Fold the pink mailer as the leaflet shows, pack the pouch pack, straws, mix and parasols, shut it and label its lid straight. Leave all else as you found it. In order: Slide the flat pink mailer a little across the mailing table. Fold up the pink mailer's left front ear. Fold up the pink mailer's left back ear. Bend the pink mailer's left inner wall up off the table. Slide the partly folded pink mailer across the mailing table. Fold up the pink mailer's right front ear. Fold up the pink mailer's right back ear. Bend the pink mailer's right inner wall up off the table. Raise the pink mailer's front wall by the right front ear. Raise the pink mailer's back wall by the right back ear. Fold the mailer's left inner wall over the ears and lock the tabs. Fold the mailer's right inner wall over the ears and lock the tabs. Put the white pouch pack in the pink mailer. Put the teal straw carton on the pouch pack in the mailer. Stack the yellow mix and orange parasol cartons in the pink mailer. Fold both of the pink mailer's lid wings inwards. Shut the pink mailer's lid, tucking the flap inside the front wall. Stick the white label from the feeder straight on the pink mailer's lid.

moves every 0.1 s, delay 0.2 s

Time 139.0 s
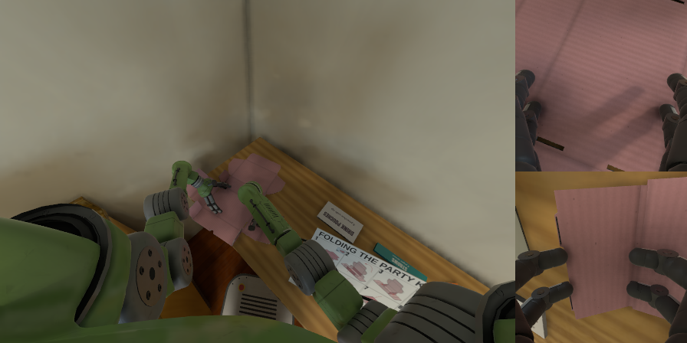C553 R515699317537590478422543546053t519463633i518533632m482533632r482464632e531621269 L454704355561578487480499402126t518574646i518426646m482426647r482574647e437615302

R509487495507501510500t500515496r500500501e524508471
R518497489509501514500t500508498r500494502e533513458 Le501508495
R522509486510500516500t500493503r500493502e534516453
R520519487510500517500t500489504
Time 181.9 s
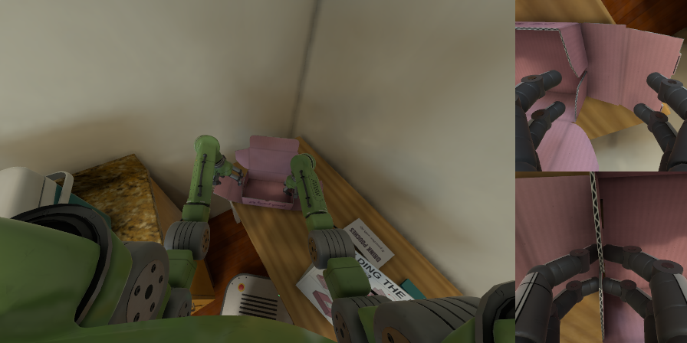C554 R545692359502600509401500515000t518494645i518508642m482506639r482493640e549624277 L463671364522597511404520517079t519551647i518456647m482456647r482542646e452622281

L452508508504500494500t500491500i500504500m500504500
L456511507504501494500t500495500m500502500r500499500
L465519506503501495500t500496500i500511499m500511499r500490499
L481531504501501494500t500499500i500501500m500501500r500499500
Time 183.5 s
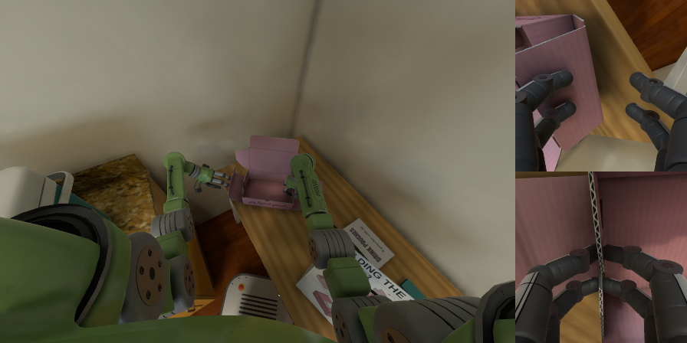C554 R545692359502600509401500516000t518495645i518508642m482506639r482493640e550624277 L460684366568573509428564526055t519536647i518464647m482465646r482536646e442625289

L528496495499500496500
L534496494
L539496493
L540497493501500503500i500500501
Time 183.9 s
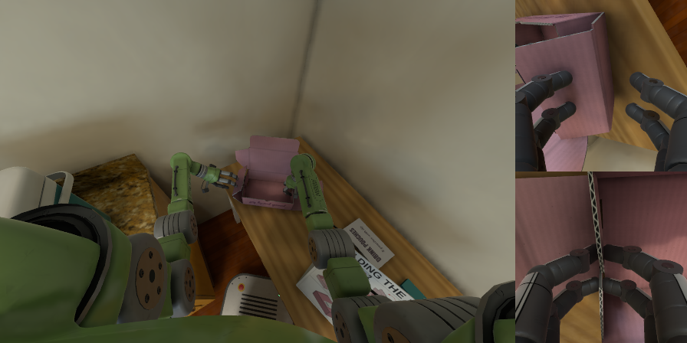C554 R545692359502600509401500515000t518495645i518508642m482506639r482493640e550624277 L471682365573569507432569526057t519536647i518463646m482465646r482536646e446625287

L533499493501499507500i500501501
L521501495502497511500i500502501
L511503496503496515500
L508503497503496517500i500502500
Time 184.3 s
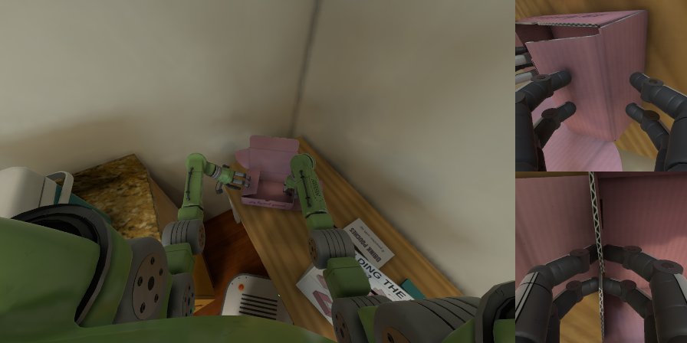C554 R545692359502600509401500516000t518495645i518508642m482506639r482493640e549624277 L485681363567573508428564526057t519536647i518463647m482465646r482536646e452627280

L507504497503496517500
L506506498503496517500
L505507498503495518500i500501500
L504507497503495518500
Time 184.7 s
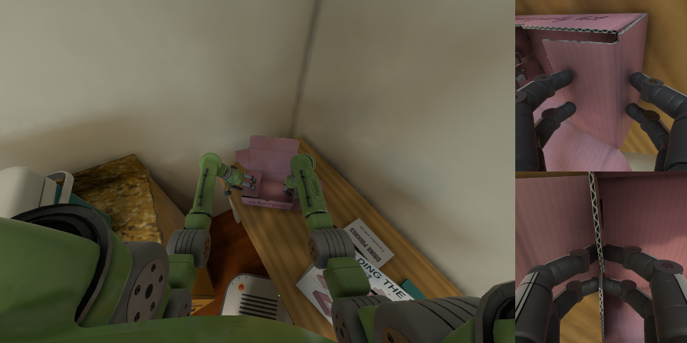C554 R545692359502600509401500516000t518495645i518508642m482506639r482493640e550624277 L488683362547587515413543523056t519536647i518464647m482465646r482536646e456628275

L503506497503496515500
L502503499i500501500
hold
L500500500500500501500
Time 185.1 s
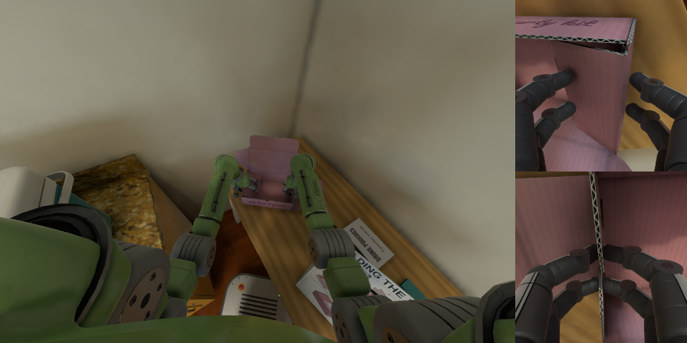C554 R545692359502600509401500516000t518495645i518508642m482506639r482493640e549624277 L489686361525595521404521519055t519536647i518464647m482465646r482536646e459628273

Li500502499
hold
L500502499500500502500t500495500i500501500m500504500r500496500
L500507498501498507500m500505500r500495500
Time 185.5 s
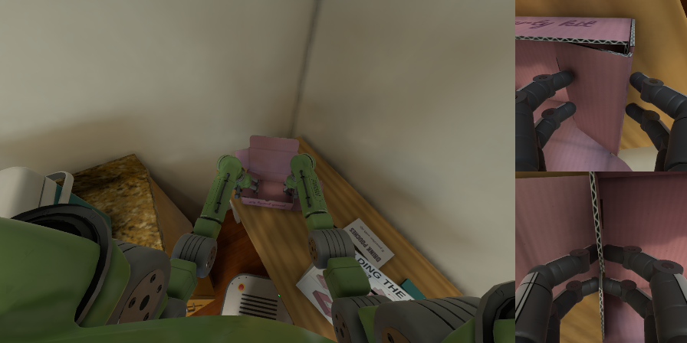C554 R545692359502600509401500515000t518495645i518508642m482506639r482493640e549624277 L489686361524595520404520519055t519536647i518465646m482465646r482536646e459628273

L499512497502497511500t500495500
L499513498502498511500t500498500m500505500r500495500
L499512500502498509500t500501500m500505500r500495500
L498510501501498507500t500501500m500505500r500495500
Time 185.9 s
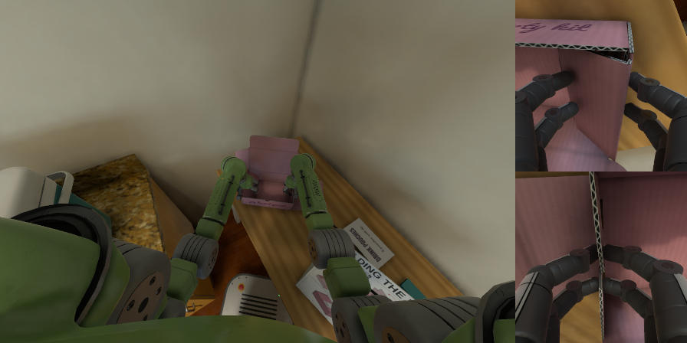C554 R545692359502600509401500516000t518495645i518508642m482506639r482493640e549624277 L488690361513597522402509516051t519531647i518464647m482469647r482532647e461629272

L497510500501499505500i500501500m500505500r500501500
L497508500t500496499i500504499m500504499r500496499
L497507500t500493498i500509498m500508498r500492498
L496505500t500493499i500509499r500491498
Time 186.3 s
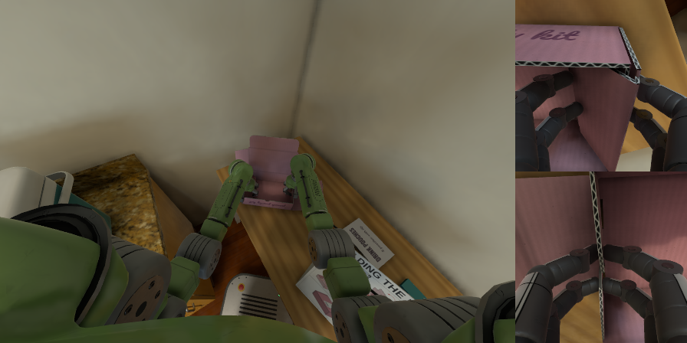C554 R545692359502600509401500515000t518495645i518508642m482506639r482493640e549624277 L487694361503597524401500514051t519532647i518465647m482474646r482528647e462630273

L496504500t500495499i500507499m500507498r500493498
L496503500t500496500i500506500m500507499r500495500
L495503500r500497500
L495503500t500498500i500505499m500507499r500496500
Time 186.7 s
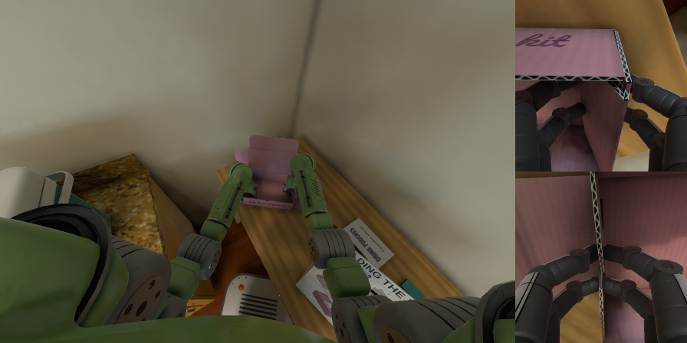C554 R545692359502600509401500516000t518495645i518508642m482506639r482493640e549624277 L486696361504597524401500515036t519524645i518472645m482477645r482520644e461630272

L495503500t500498499i500506498m500509498r500496498
L496503500t500497499i500507498m500510497r500495498
Lt500497499i500508498m500511497r500495498
L497502499499500499500t500497499i500509498m500511497r500494498
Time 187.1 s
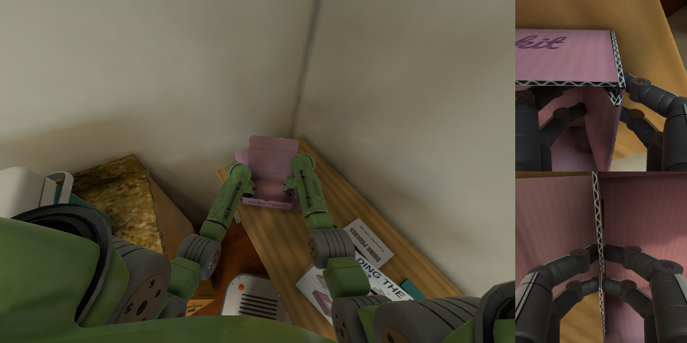C554 R545692359502600509401500516000t518495645i518508642m482506639r482493640e549624277 L485697362504597524401500515031t519521645i518474645m482478645r482517644e461631273

L497502499499500498500t500497499i500509498m500512497r500493498
L497503499499500497500t500497499i500510497m500513496r500492497
Lt500497499i500510497m500514496r500491497
L498502499499501499500t500497499i500511497m500514495r500490497
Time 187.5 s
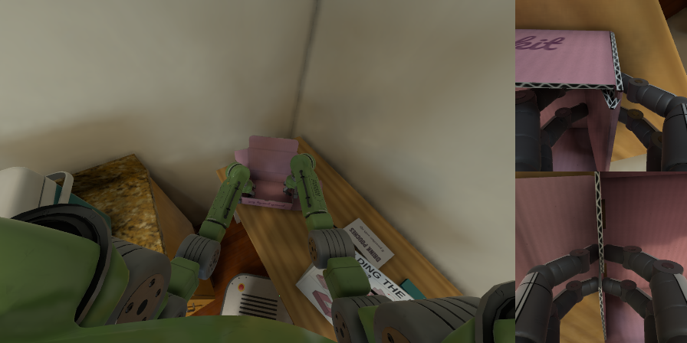C554 R545692359502600509401500516000t518495645i518508642m482506639r482493640e549624277 L484697362506597524401502515024t519517644i518477645m482481645r482516643e460631272

Lt500496499i500511497m500515495r500489497
L498502499500500500500t500496499i500511496m500516494r500488496
Lt500496499i500512496m500516494r500487496
L499501499t500496498i500513495m500517493r500487495
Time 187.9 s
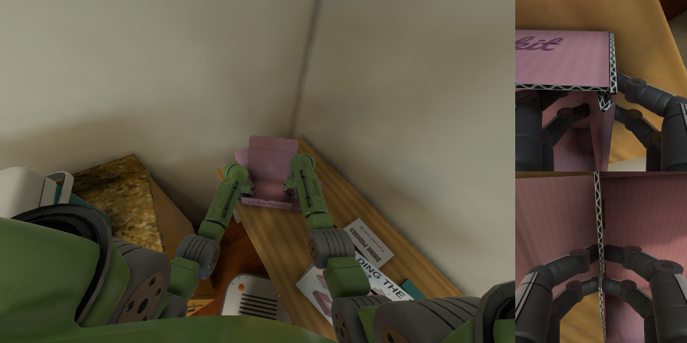C554 R545692359502600509401500516000t518495645i518508642m482506639r482493640e549624277 L484698362508597524401504515019t519515643i518480644m482483644r482514643e460631272

Lt500495498i500513495m500518492r500486495
Li500514494m500519491r500485494
Lt500494498i500515494m500520491r500484494
Lt500494497i500515493m500521490r500483493
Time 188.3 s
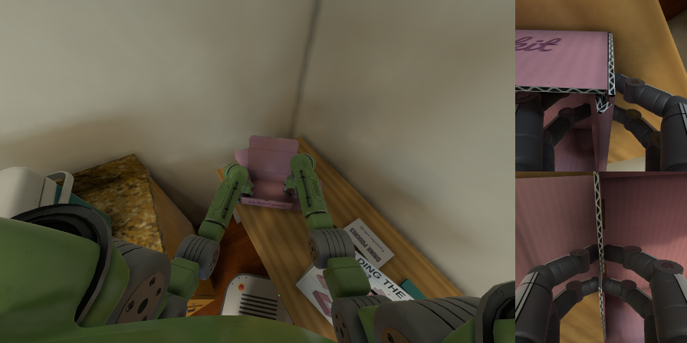C554 R545692359502600509401500516000t518495645i518508642m482506639r482493640e549624277 L484698362507597524401504515016t519514643i518482644m482484644r482513642e460631272

Lt500493497i500516493r500482492
Lt500493497i500516493m500522489r500482492
Lt500492497i500517493m500523489r500481492
Lt500492496i500517492m500523487r500480491
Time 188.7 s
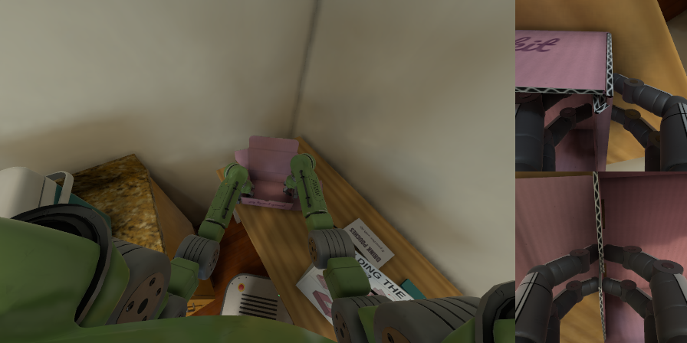C554 R545692359502600509401500516000t518495645i518508642m482506639r482493640e549624277 L484698362507597524401504515012t519512642i518484643m482486644r482512642e460631272

Lt500491496i500518491m500524487r500479490
Li500518491m500524486r500479490
hold
hold
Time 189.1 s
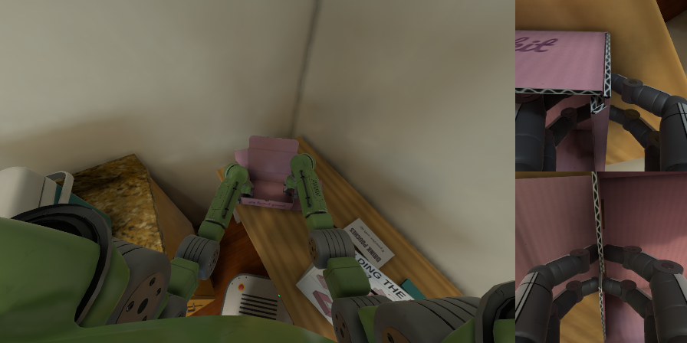C554 R545692359502600509401500516000t518495645i518508642m482506639r482493640e550624277 L484698362507597524401504515010t519511641i518485643m482487644r482511641e460631272

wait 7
Lr500480491
Lm500524486
hold
Rt500499501i500490496m500491496r500510496 Lt500494497i500514493m500522488r500483493
Rt500499500i500496499m500496499r500504499 Lt500499500i500508497m500516492r500489497
Ri500501500m500501500r500499500 Lt500502501i500503498m500511494r500493499
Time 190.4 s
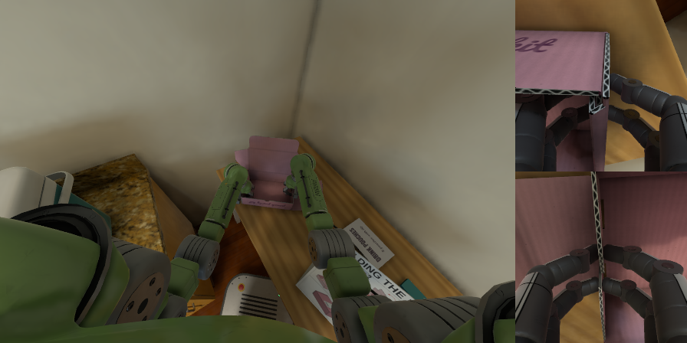C554 R545692359502600509401500516000t518495645i518508642m482506639r482493640e550624277 L484698362507597524401504515009t519511641i518486643m482487643r482511641e460631272

Rt500501499 Lt500503502i500500499m500508496r500496500
Rt500501499i500503501m500502500r500499500 Lt500503501i500498500m500506497r500497500
Rt500499499i500503500m500502500r500498500 Lt500503501i500497501m500504498r500498500
Rt500494500i500506501m500506502r500494501 Lt500503501i500499501m500503499
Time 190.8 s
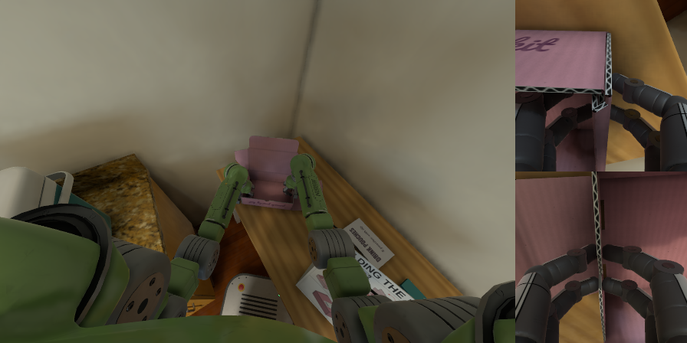C554 R545693359502600509401500516001t518492646i518509642m482508639r482491641e549624277 L484698362507597524401504515014t519514643i518485643m482487644r482513643e460631272

Rt500482501i500515503m500517505r500483504 Li500498501m500503499r500498500
Rt500482501i500517504m500520506r500481505 Lt500502500m500503499r500499499
Ri500513503r500486504 Lt500499500i500502500m500506499r500496499
Ri500506501 Lt500495500i500505499m500509498r500493499
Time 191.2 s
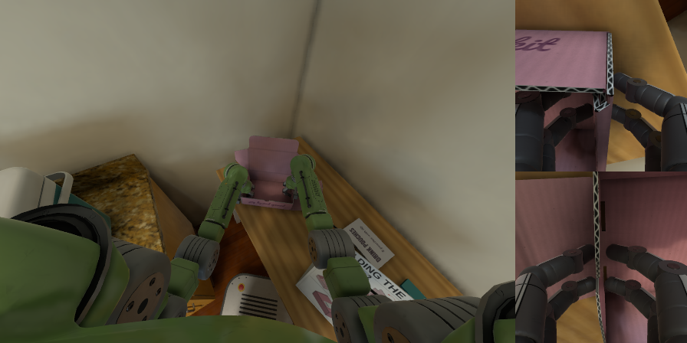C554 R545693359501600508401500516021t518481646i518518644m482518643r482481643e549624276 L484698361507597524401504515019t519517644i518482644m482485644r482514644e460631272

Ri500502501m500502501r500499501 Lt500495500i500504499m500508498
Rm500499501 Lt500497500
hold
hold
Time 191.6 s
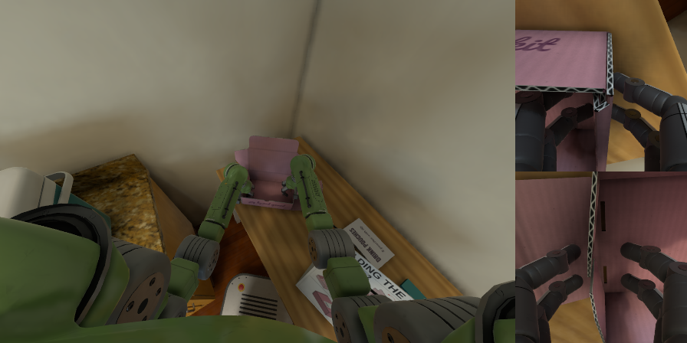C554 R545693359501600508401500516039t518473646i518528646m482529646r482471646e549624277 L484698361507597524401504515014t519514644i518484644m482487644r482513644e460631272

R500497499
R500494499
R500495499
hold
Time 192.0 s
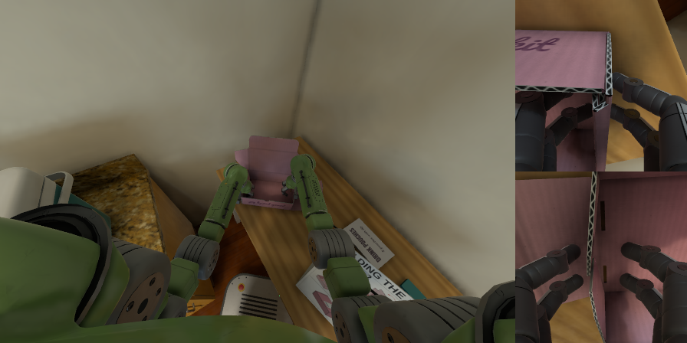C554 R545692359501600508401500516039t518473646i518528647m482528647r482472647e549624276 L484698361507597524401504515014t519514644i518484644m482487644r482513644e460631272

hold
R500497500
R500480499
R498461499500500501500
R493459499501499506500 Li500501500r500495498
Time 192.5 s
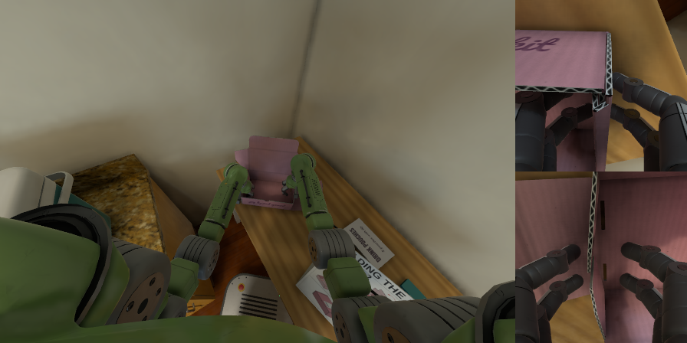C554 R545691359501600508401500516039t518473646i518528647m482528647r482472647e549623276 L484698361507597524401504515014t519514644i518484644m482487644r482513644e460631272

R488468499502499510500
R483477500502498514500
R479483500502498517500
R476488502502498519500
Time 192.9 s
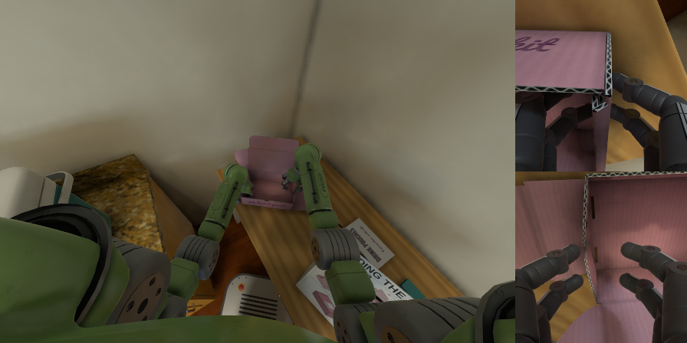C554 R541675359491599511402489514039t518473646i518528647m482528647r482472647e551619275 L484698361508597524401504515014t519514644i518484644m482487644r482513644e460631272

R473490504502499519500
R470492509502501519500
R467495514501502519500
R465497518501503518500
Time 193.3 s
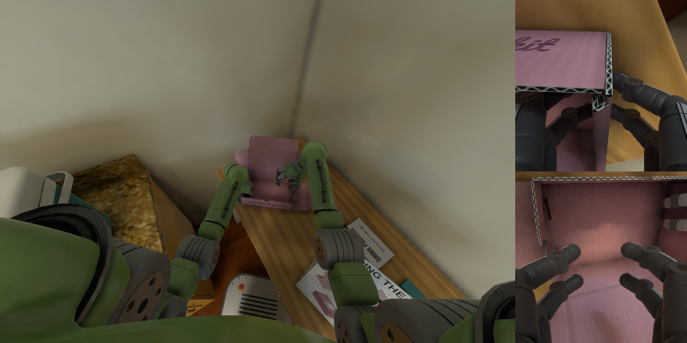C554 R529670361464593513408463512039t518473646i518528647m482528647r482472647e552618276 L484698361507597524401504515014t519514644i518484644m482487644r482513644e460631272

R463498520501504518500
R461499521500505519500
R463500521500505518500
R476500513501503511500
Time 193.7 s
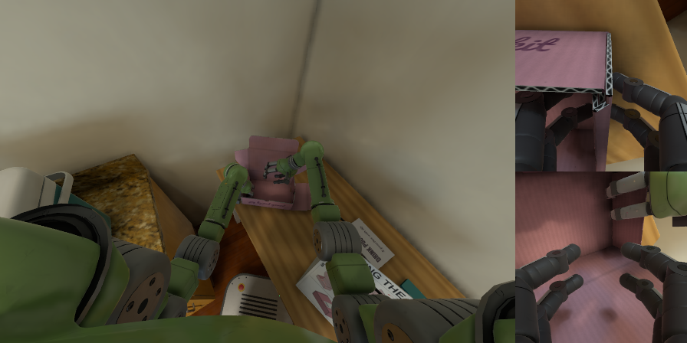C554 R512669369441579516422439516039t518473646i518528647m482528647r482472647e551618282 L484698361507597524401504515014t519514644i518484644m482487644r482513644e460631272

R491499504501502504500
Lr500495499
hold
hold
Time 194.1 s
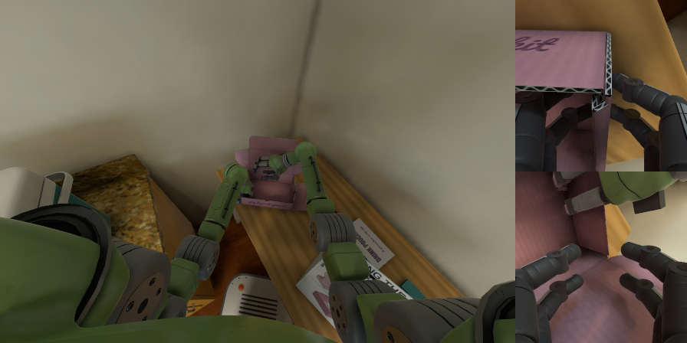C554 R504668373432571518432430519039t518473646i518528647m482528647r482472647e550618285 L484698361507597524401504515014t519514644i518484644m482487644r482513644e460631271

hold
R500500499
R500500498
hold
hold
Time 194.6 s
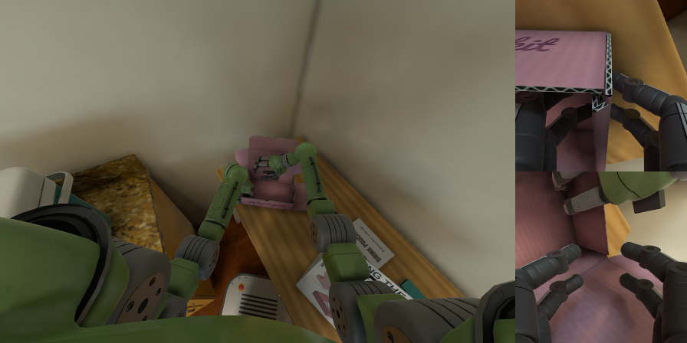C554 R504669373432571519432430519039t518472646i518528647m482528647r482472647e550618284 L484698361507597524401504515013t519514644i518484644m482487644r482513644e460631272

Lm500506498
hold
R497500500t500504500i500495500m500495500r500505500
R491501500
R486503501500501500500t500504500i500495500m500495500r500505500
R484503501t500504500i500495500m500495500r500505500
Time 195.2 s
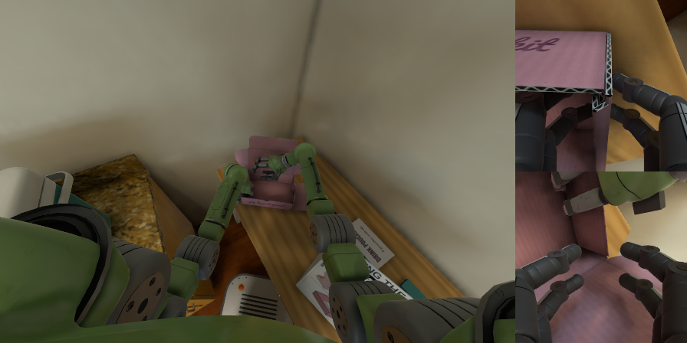C554 R502669374432571519432429519033t518475646i518525647m482525647r482475647e549618285 L484698361507597524401504515013t519514644i518484644m482487644r482513644e460631272

R484503501t500504500i500495500m500495500r500505500
R485503501t500504500i500495500m500495500r500505500
R485503501t500504500i500494500m500495500r500505500
R485502502t500504500i500495500m500495500r500505500
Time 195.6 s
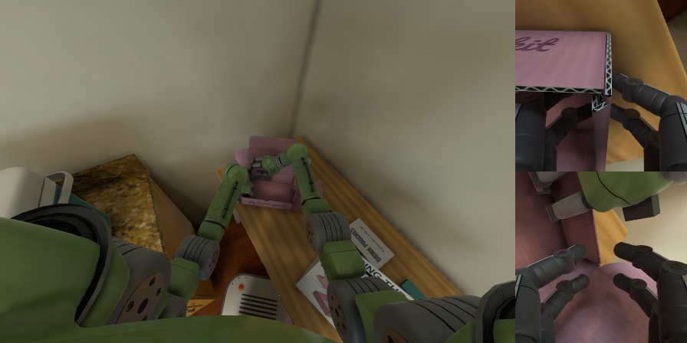C554 R495671374432571519432430520023t518480646i518519647m482519647r482480647e547618286 L484698361507597524401504515013t519514644i518484644m482487644r482513644e460631272

R485502502t500504500i500494500m500495500r500505500
R485503502t500504500i500494500m500495500r500505500
R485504501t500504500i500494500m500495500r500505500
R486504501t500504500i500494500m500495500r500505500
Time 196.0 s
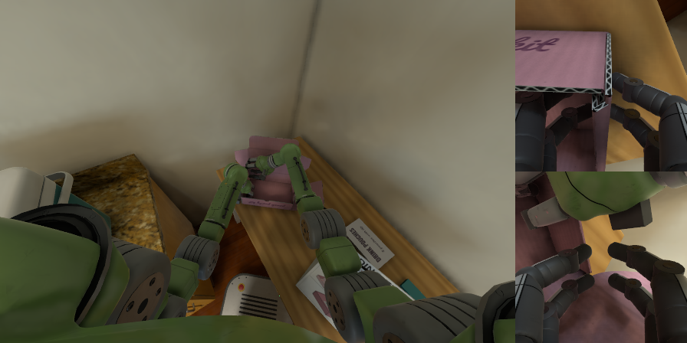C554 R489672376432571519432430519012t518485646i518513647m482514647r482486647e544617288 L484698361507597524401504515013t519514644i518484644m482487644r482513644e460631272

R488506501t500504500i500494500m500495500r500505500
R489509501t500504501i500494500m500495500r500505500
R493512500t500504501m500495500r500505500
R497511499t500505500m500496500r500504500
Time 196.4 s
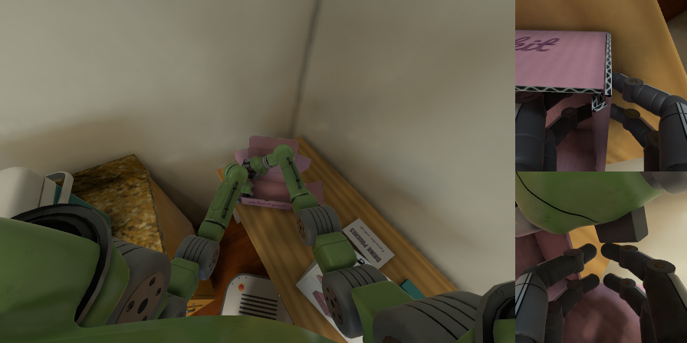C554 R483675376432571519432430519001t518490647i518506647m482508647r482492647e541617290 L484698361507597524401504515013t519514644i518484644m482487644r482513644e460631272

R501511498t500503498i500496498m500496498r500504498
R504510498t500511494i500485492m500484492r500516492
R505510498t500507497i500490495m500490495r500509496
R506512498t500504499i500494498m500492497r500504499
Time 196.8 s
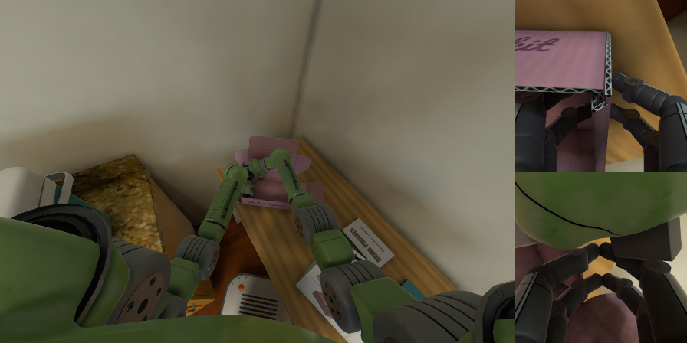C554 R482680377432571519432429519000t518492646i518504647m482508647r482497645e541618291 L484698361508597524401504515013t519514644i518484644m482487644r482513644e460631272

R507514498t500506498i500490496m500486495r500506498
R508516497499500500500t500514493i500475486m500472485r500517490 Lt500497499i500504499m500508498r500492498
R507518497t500521487i500463475m500459474r500527481
R507519497t500520487i500461473m500457472r500526481
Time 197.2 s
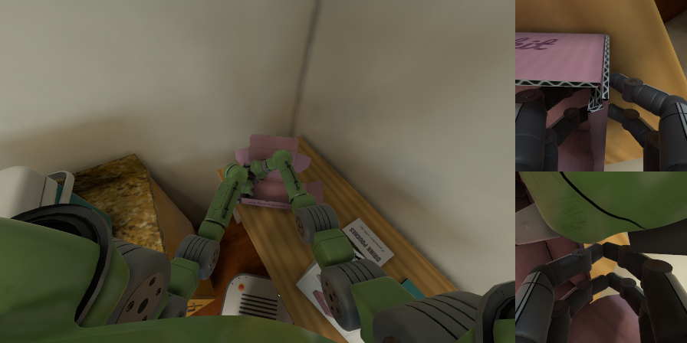C553 R484681378432570520432429519000t518498645i518508648m482512649r482503643e542618292 L484698362508597524401504515011t519513644i518486644m482490644r482512644e461631273

R507519497 Lt500498500m500507498r500493498
R507519497
R506520496m500456471
Rt499515490 Lm500508497
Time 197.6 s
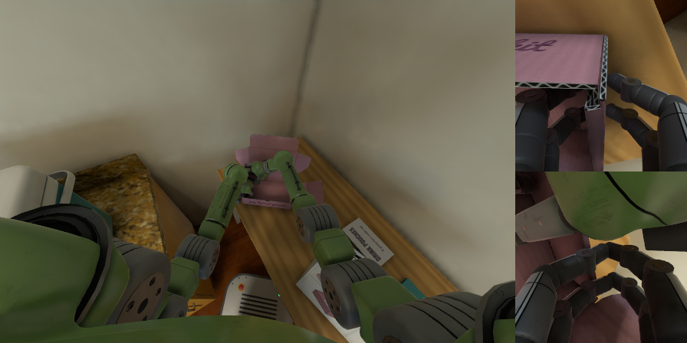C553 R485682378431570521433428518000t519502643i518509648m482513649r482506642e542619293 L484698363508597524401504515008t519512644i518488643m482490645r482511645e461631274

R506519496
Ri500459472
hold
Lt499500500i500499501m500505498r500495498
Lt500501500i500498501m500504498r500496498
Lt500501501i500497501m500503498r500497499
Lt500501501i500497501
Lt500501501m500502500r500498500
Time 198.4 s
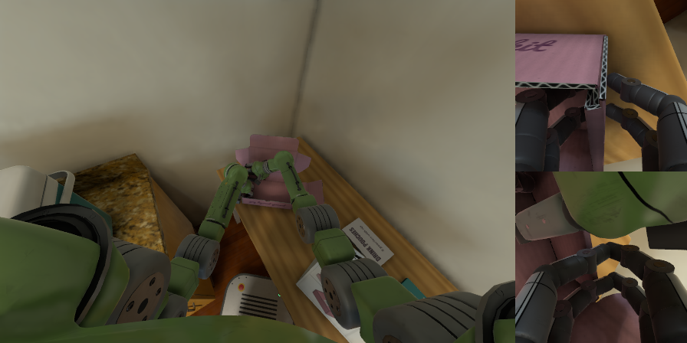C553 R485683379431570521433428518000t519503642i518510648m482513650r482506642e542619293 L484698363508597524401504515011t518513645i518486644m482489645r482512645e461631274

Li500498501m500501500
Lt500501500r500498500
Lr500498499
Lt500499500i500501500m500503499r500496499
L502502503
L502503504
hold
R505519496
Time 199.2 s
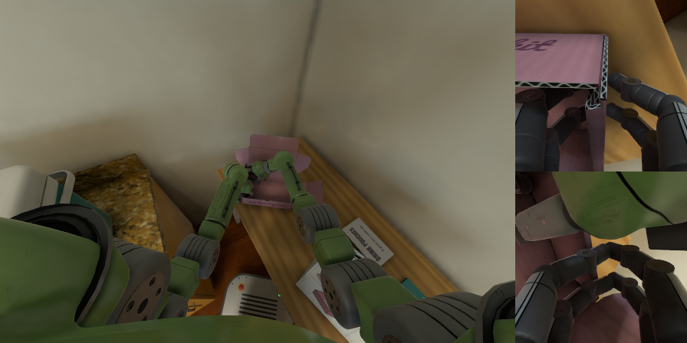C553 R485683379431570521433428518000t519503642i518510648m482513650r482506642e542619293 L484698363508597524401504515012t518513645i518485645m482490645r482512645e461631274

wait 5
R505520496
hold
hold
hold
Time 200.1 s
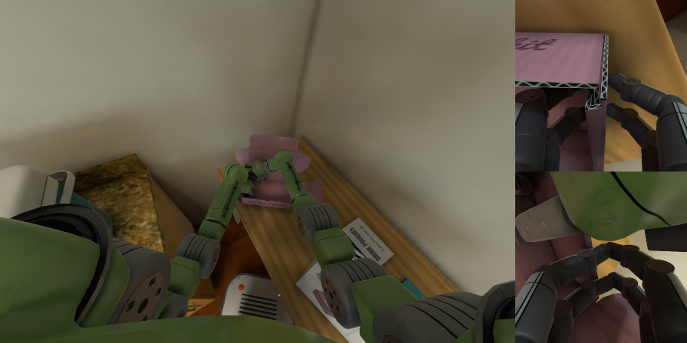C553 R485683379431570521433428518000t519503642i518510648m482513650r482506642e542619294 L484698363508597524401504515012t518513645i518485645m482490645r482512646e461631275

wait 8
R506519496498500502500
R506519496499500504500
R506519496499499505500
R506519496499499505500 Lr500497499
R506518496499499504500
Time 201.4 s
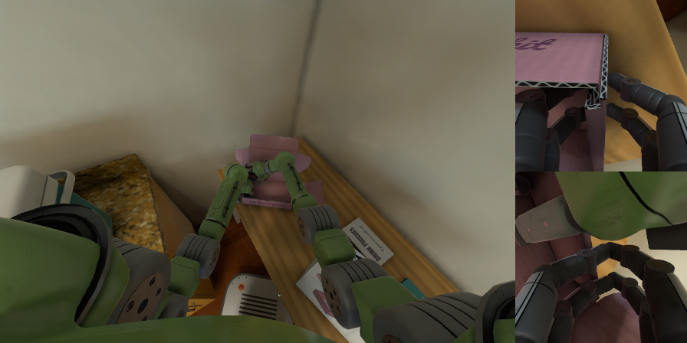C553 R486682379428566522436425518000t519503642i518510648m482513650r482506642e544620293 L484698363508597524401504515012t518513645i518485645m482490645r482512646e461631275

R506518496499499504500
hold
hold
hold
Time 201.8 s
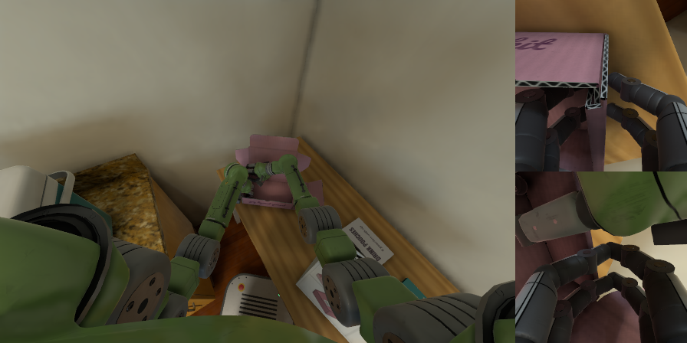C553 R486683379424561522442420517000t519503642i518510648m482513649r482506642e545621293 L484698363508597524401504515012t518513645i518485645m482490645r482512646e461631274

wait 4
R504518495 Lm500501500r500497499
Lt500502501i500499501m500498501r500501500
Lt500504501i500497501m500494501r500504501
Lt500505501i500497501m500493501r500505501
Li500498501m500494501r500505501
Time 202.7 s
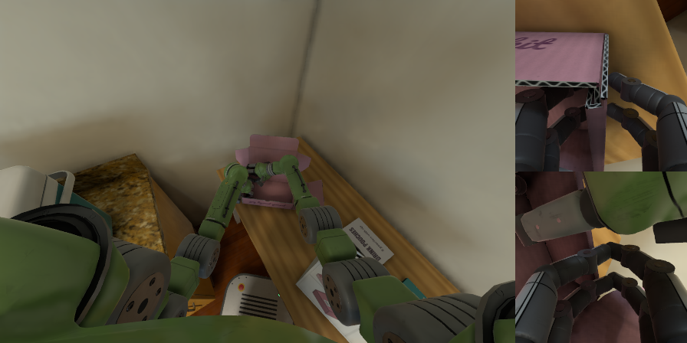C553 R486683379423560522442420516000t519503642i518510648m482513649r482506642e545621293 L484698363508597524401504515014t518514646i518484646m482488646r482514646e461631274

hold
hold
R504519495
hold
R504520494
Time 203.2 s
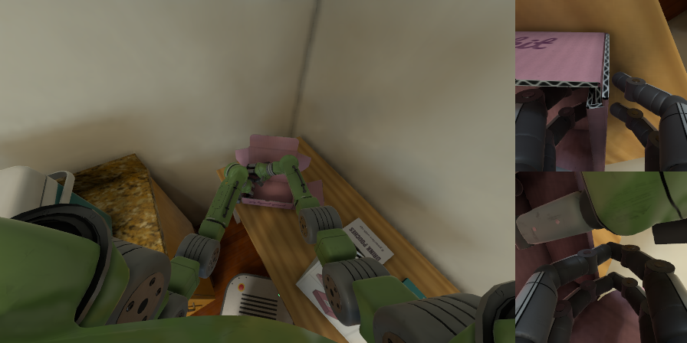C553 R486683379423560522442420516000t519503642i518510648m482513649r482506642e545621293 L484698363508597524401504515020t518518647i518482647m482482647r482518647e461631274

hold
hold
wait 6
L499488499499501497500
L498474496499503494500
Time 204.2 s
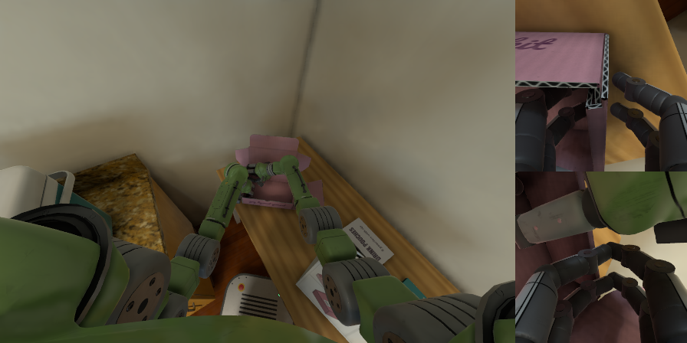C553 R486683379423560523442420516000t519504641i518510648m482513650r482506642e545621293 L484698363508597524401504515020t518518647i518482647m482482647r482518647e461631274

Rr500522483e500502501 L498468495499503495500e495497493
L498469495499502497500
L499470495499501498500
L500473492
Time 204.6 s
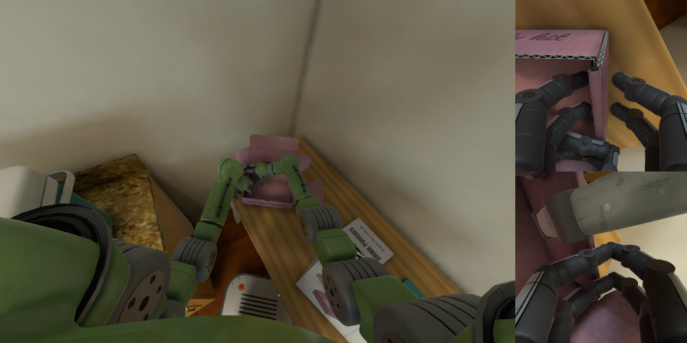C553 R486683379423560523442420516000t519504641i518510648m482513650r482506642e545621293 L483685360515596523402511519020t518518647i518482647m482482647r482518647e459629271

L499480486499500501500
L498488481499499502500
L497496475499499502500
L497502472500500502500
